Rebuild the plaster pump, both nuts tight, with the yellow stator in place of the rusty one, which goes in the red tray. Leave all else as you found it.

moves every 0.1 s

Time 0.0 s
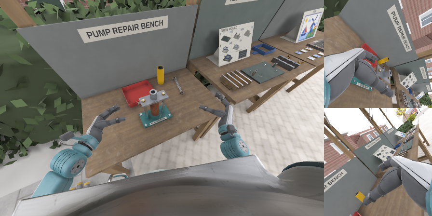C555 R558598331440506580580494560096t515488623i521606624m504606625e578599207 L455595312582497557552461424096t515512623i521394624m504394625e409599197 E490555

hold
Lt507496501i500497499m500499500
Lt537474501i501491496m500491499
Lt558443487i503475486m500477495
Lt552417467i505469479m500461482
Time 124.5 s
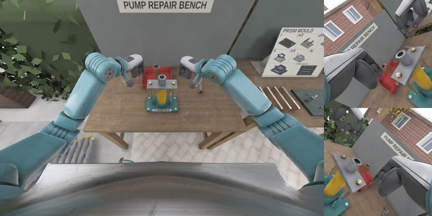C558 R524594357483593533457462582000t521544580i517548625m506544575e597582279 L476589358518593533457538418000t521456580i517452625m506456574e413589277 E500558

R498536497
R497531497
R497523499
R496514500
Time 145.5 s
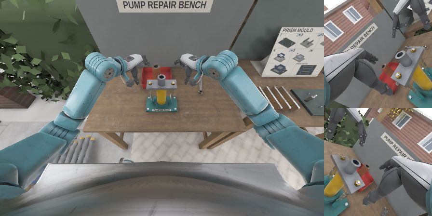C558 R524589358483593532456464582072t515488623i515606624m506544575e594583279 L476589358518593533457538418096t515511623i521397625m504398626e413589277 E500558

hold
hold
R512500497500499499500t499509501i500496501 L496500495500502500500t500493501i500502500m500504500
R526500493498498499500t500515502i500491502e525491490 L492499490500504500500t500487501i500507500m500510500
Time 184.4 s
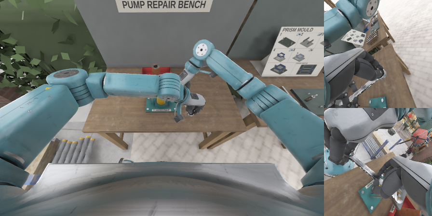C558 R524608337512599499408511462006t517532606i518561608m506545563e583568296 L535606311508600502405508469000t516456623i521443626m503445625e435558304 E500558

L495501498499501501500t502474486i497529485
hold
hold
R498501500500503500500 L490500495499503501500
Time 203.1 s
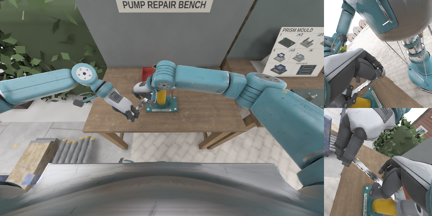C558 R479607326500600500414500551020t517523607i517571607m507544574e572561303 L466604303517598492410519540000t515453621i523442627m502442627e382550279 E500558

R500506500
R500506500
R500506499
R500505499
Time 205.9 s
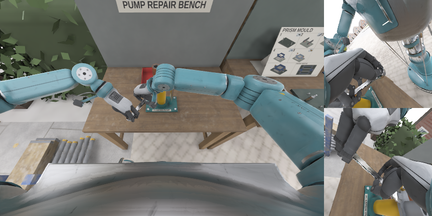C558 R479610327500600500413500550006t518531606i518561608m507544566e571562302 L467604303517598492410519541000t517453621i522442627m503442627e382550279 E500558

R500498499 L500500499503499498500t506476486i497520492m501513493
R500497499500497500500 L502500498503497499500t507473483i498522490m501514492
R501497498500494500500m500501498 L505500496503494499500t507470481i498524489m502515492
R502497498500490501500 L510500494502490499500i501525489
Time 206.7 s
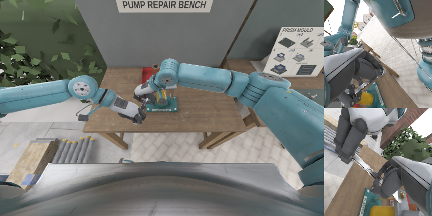C558 R481608325500600500403500524006t518531607i518561608m507545563e574560303 L475604300519598501403518516000t519453621i522442627m505443627e380550275 E500558

R506500503500487500500 L518499498500486500500
R508501504500489500500 L518501501500488499500
R508501505500491500500e503495501 L516502503500491499500
R505501504500495500500 L510502502500495500500
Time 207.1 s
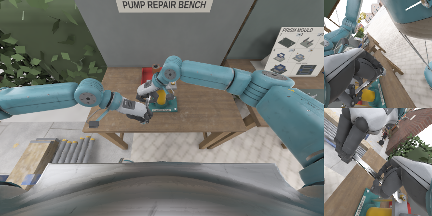C558 R483609327500600500400500509006t518531607i518561608m507545563e575559303 L482604301519598504402519501000t519453621i522442627m505443627e382551278 E500558

L503501500500498500500
L500500499500499500500
hold
hold
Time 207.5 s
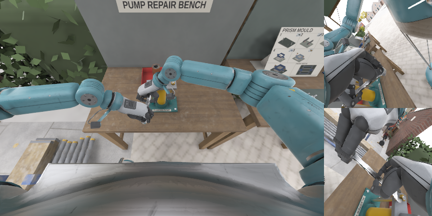C558 R484609327500600500400500509006t518531607i518561608m507545563e575558303 L482604301519598505402519500000t519453621i522442627m505443627e382551278 E500558

R501501503 L500502501
R501501505500499500500 L501504503501499500500
R500501506 L501505504502498500500
R500501506500499500500 L501504504
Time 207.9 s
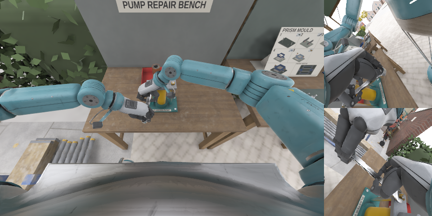C558 R484609329500600500400500508006t518531607i518561608m507545563e575558303 L483606302519598507402520499000t518453621i522442627m505443627e383552279 E500558

R500501506 L500503505501499500500
R499501507 L499502506
R498500508 L498501507i497523490e500496502
R499500508 L498501507
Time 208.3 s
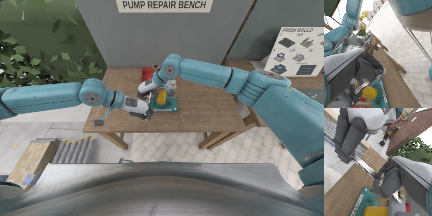C558 R483610332500600500400500507006t518531607i518561608m507545563e573559303 L483606305520598507402520499000t518453621i522442627m505443627e383552279 E500558

R499500507 L499501506
R499500506 L499500505
R499500505 L498500505
R499500505 L498500504
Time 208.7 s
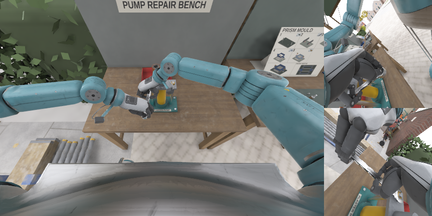C558 R483610334500600500400500507006t518531607i518561608m507545563e572559303 L482606308520598507402520499000t518453621i522442627m505443627e384551280 E500558

L499500502
R500499502
hold
Rt499506496
R499500501 L498500501500500500500
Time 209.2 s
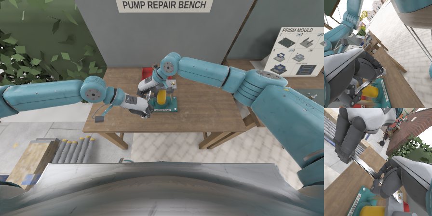C558 R483610335500600500400500507006t518531607i518561608m507545563e571559304 L482606308520598507402520499000t518453621i522442627m505443627e384551280 E500558

R496499501500505500500 L490501502500505500500
R492499502500510500500 L482501503500510500500
R490499503499512500500 L478500504500512500500
R490499503500512500500 L477500505500512500500
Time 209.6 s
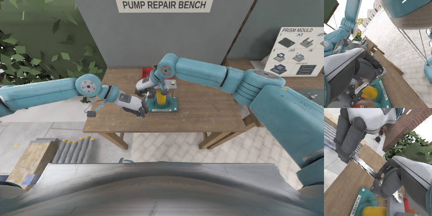C558 R480610335500600500402500520006t518532606i518561608m507545563e570559304 L475606309521598504403520513000t518453621i522441627m505442627e382551278 E500558

R490499504500513500500 L477500506500512500500
R491499504500513500500 L477500508500513500500
R491499505500513500500 L477500509501513500500
R491499505500512500500 L478501510501513501500
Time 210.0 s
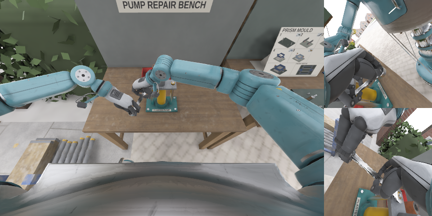C558 R476610336500600500407500537006t518532606i518561608m507545563e567559304 L466606311522598500407521532000t519452621i522441627m505442627e381552277 E500558

R492499506500513500500 L479501511500512501500
R492500506500513500500 L479500512500512501500
R492500506500513500500e490497502 L479500513501512500500e506497509
R493499507500513500500 L480501514501513500500
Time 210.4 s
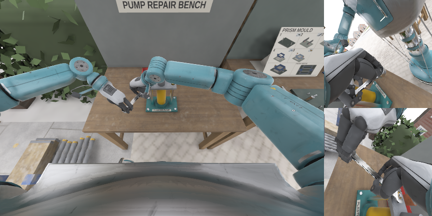C558 R472610338500600500415500553006t518532606i518561608m507545563e563558304 L458606316522597496415521548000t519452621i522441627m505442627e383551280 E500558

R493499507500512500500 L480501515501512501500
R494500507500512500500 L481500516501512501500
R494499508500513500500 L482500517500512501500
R495499508500512500500 L483500517500512501500
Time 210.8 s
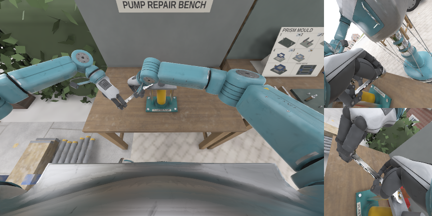C558 R469610341500600500426500567006t518532606i518562608m507545563e558558304 L451606321521597492426521563000t519452621i522441627m505442627e388551285 E500558

R498500505500508500500 L489500512501507501500t504472482i498525489m500517490
R501500503
hold
Li500526488m502515491
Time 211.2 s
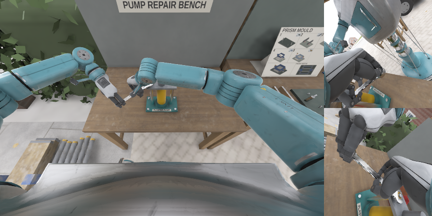C558 R468610341500600500429500571006t518532606i518562608m507545563e556559304 L449606322520597491429521567000t517452621i519441627m501442627e390552287 E500558

R502500501t499505498i502491496 L500501504
L502501502501498501500m503514492
R503500501500499499500 L503500500501496501500
R503499500 L505500498501495501500t504472482i499525489m504514493
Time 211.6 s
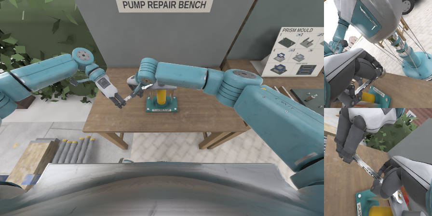C558 R468610341500600500429500570006t518532607i519561608m507545563e556559304 L450606322520598492427521565000t518452621i521441627m501442626e389551286 E500558

R503499500500499500500 L505500498500495501500
R502500501 L504500499
L502500500500498500500m502516491
hold
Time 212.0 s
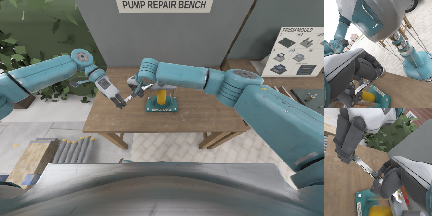C558 R468610341500600500428500570006t518531607i519561608m507545563e556559304 L450606321520598492425521562000t518452621i521441627m504442626e388551285 E500558

hold
R499499499 L499500498
R497498497 L496500496
R496498497 L496500496
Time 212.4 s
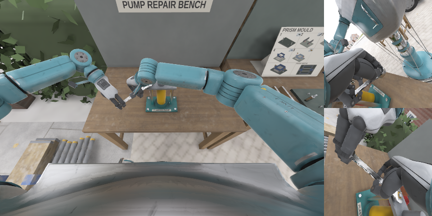C558 R467610340500600500428500570006t518531607i519561608m507545563e556559304 L450606320520598493425520562000t518452621i521441627m504442626e387551284 E500558

R497499498
hold
L499501499
hold
L500501499
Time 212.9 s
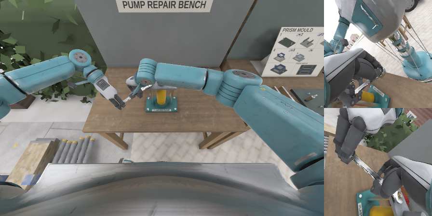C558 R467610340500600500428500570007t518531607i519560608m507545563e555559304 L449606320520598493425520562000t518452621i521441627m504442626e387551284 E500558

R500499500500499500500 L501500498500498500500
R500499499500498500500 L501500497
L501500498
R499499501500500500500 L499500500
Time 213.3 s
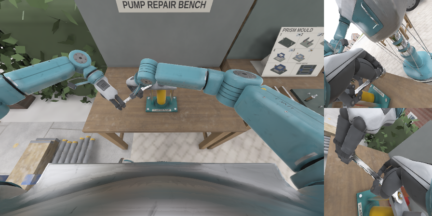C558 R467610339500600500427500569007t518531607i519560608m507545563e556559304 L450606319520598493424521561000t518452621i521441627m504442626e386551283 E500558

R499499502500502500500 L497500502500501500500
R498499502500503500500 L496500503500502500500
R498499502 L496500503500502500500
R499499501 L499500500
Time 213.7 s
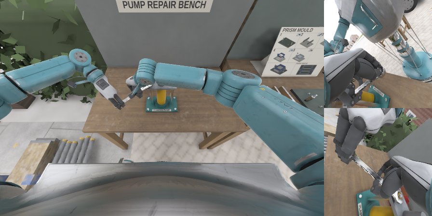C558 R467610340500600500429500571007t518531607i519560608m507545563e555559304 L449606320520598492425521563000t518452621i521441627m504442626e387552284 E500558

R500499500500499500500 L501500498501499501500
Lt503472482i498524489m501517491
R500499500 L500500499500499500500
Li498523490
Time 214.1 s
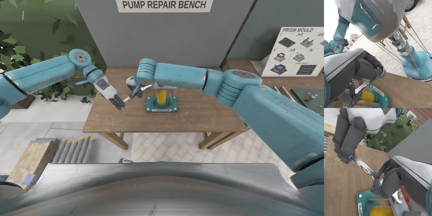C558 R467610340500600500428500570007t518531607i519560608m507545563e555559304 L449606320520598493425520563000t518453621i524442627m505442626e387551283 E500558

Li496521491
hold
R499499501 L498500501500500500500i499524490
R498499502500502500500 L497501502500502500500i496521491
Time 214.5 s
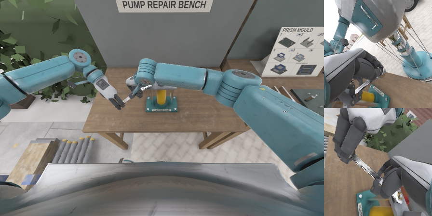C558 R467610340500600500429500570007t518531607i519560608m507545563e555559304 L449606320520598493425520563000t518452621i523442627m505442626e387551283 E500558

R498499502500503500500 L496501502500503500500
L497500503i498523490
R500499500500499500500 L501500501500499500500i502527488
R501499499500497500500 L504500497500496500500
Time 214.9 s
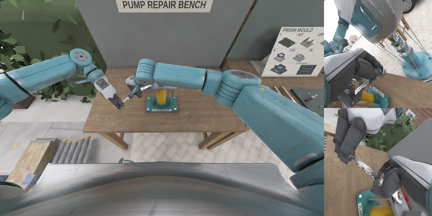C558 R467610340500600500429500571007t518531607i519560608m507545563e555559304 L449606320520598492426521564000t518453621i523442627m505442626e388552284 E500558

R502499498500495500500 L505500494500494501500i497522490m500517491e493496494
R502499498500495500500t500507496i501494497 L505500494500495500500i496520491
R501499500500499500500 L501500498500499500500i495518492
R499499502500503500500 L497500502500502500500t504471482i493517493
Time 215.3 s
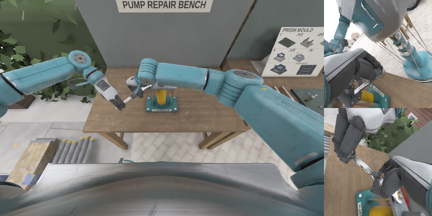C558 R468609339500600500427500569006t518531607i519561608m507545563e556559304 L450606319520598493423520561000t516453621i522442627m504442626e386551283 E500558

L496500503i498522491
L498500501500501500500
R499499500 L500500500
hold
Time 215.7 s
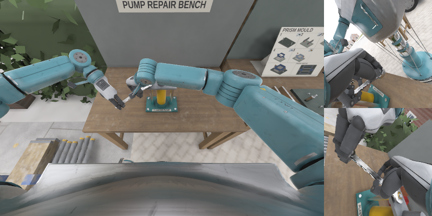C558 R467609340500600500428500570006t518531607i519561608m507545563e555559304 L449606320520598492424520562000t516453621i520442627m504442626e387551284 E500558

L500500501i499523490
R502500503 L503500503
R504501505 L505501505
L504501504t504473484i495517493m500515492
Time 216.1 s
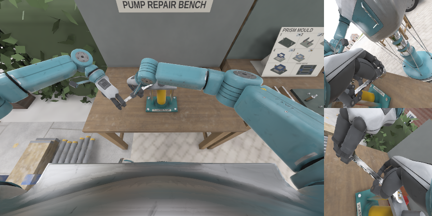C558 R468610341500600500428500570006t518531607i519561608m507545563e556559304 L450606321520598492424520562000t518453621i526443627m505443626e388551285 E500558

R502500502 Lt503479489i495512495m500512494
Lt503478488i495514495
Lt505475485i497519492
Lt505470481i496522490m501515492
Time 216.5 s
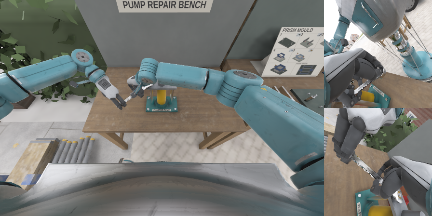C558 R468610341500600500428500570006t518531607i519561608m507545563e556559304 L450606321520598492424520562000t518453621i524442627m504442626e388551285 E500558

R500500500 L500500500
R498499498 L498500498i494520491
R496499497 L496499497t505474484i490511495m502514493
R495499496 L495499496t507472482i490513495m503516492
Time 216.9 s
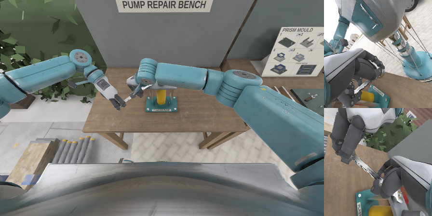C558 R468610340500600501428500570006t517531607i519561608m507545563e556559304 L449606320520598493424520562000t514451620i526444626m502441627e387551284 E500558

R495499496 Lt509472482i492516494
L499500498i495520491m502518491
Li496525489
R498500499
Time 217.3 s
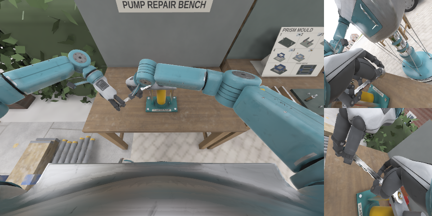C558 R467610339500600501428500570006t518531607i519561608m507545563e555559304 L449606319520598493424520562000t516452621i527442627m500442626e386551283 E500558

L499500499t508471481i493522490m505513493
R497499496 L498500496501500501500
R495498493 L496499493502500501500
R494497490499500500500 L494498490502500501500t508471481i493523489m502516491
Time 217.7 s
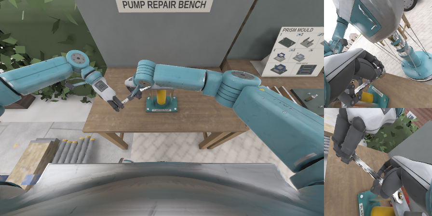C558 R466609337500600500428500570006t518531607i519561608m507545563e555559304 L448606318519598494424518563000t517452621i526442627m504442627e385551282 E500558

R494496489499499500500 L494497487501499500500
R498496488500495500500e504496501 L502497484501495500500t507474483i494522490
R505497488500491500500 L511497482500490500500t507480488i494517493m502512494
R511498488500487500500 L520498481500486500500t507478488i496519493
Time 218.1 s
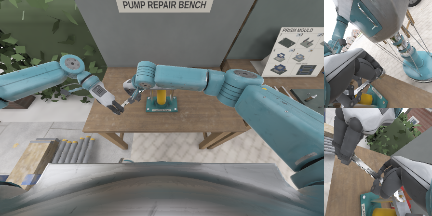C558 R466608332500600500422500563006t518532607i519561609m507545563e556559304 L450605311519598496419518556000t517453621i519441627m502442626e380550276 E500558

R514499489500484500500 L525499481500484500500t508475485i502522491m503513493
R516499491499483500500 L528499482500483500500t507472482i499524489m503515492
R517500492499484500500 L529499484500483500500t507471481e495495494
R517499494500484500500 L530500485500483500500i491522490m501516492e497497497
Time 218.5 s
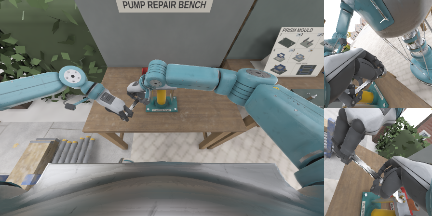C558 R472608328500600500410500543006t518532607i519561608m507545563e565558304 L462604304519598501408517535000t520453621i526442627m505442626e377549272 E500558

R518499496500483500500 L531500487500483500500m500516491e501500501
R518499497500483499500 L532500489500483500500e503500505
R519499497500484500500 L533500491500483500500
R519500498500484500500 L534500493500483499500
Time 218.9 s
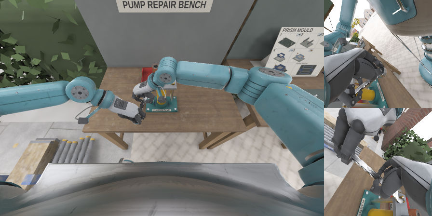C558 R480608326499600500402499520006t518532607i519561608m507545563e572557304 L475605300517598506402517511000t520453621i527442627m505442626e379548274 E500558

R519500500499483500500 L534500495500483499500i493523489
R519499501499483499500 L534500497500484500500
R518499502500483500500 L534500499499484500500
R519500503500483500500 L534500502500483500500
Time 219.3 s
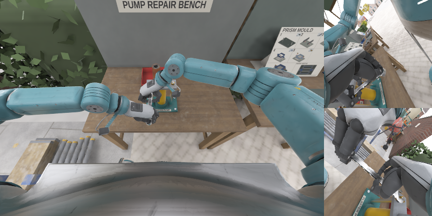C558 R487608326499600500400499495006t518532607i519561608m507545563e577556303 L489605299516598509402517489000t518452621i520441627m504442626e386553282 E500558

R518501503500484500500 L534500504500482500500
R517501506500484499500 L532500508501482499500
R515502508500485499500 L528502511501484499500
R509502506499491500500 L517502508500490499500
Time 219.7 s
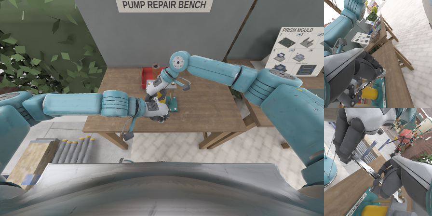C558 R494608328500600500403500474006t518532607i519561608m507545563e578557302 L502605302514598513407518468000t518452621i520441627m504442626e398564288 E500558

R503501503
L501499501501498500500
L500500500
hold
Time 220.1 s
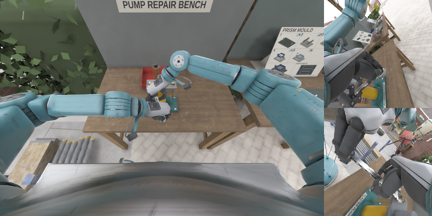C558 R494608328499600500404499473006t518532606i519561608m507545563e578558302 L502605303514598513408518466000t518452621i520441627m504442626e400566289 E500558

hold
R500500503 L499501502
R500501505 L499501504
R499501506 L499501506500500499500
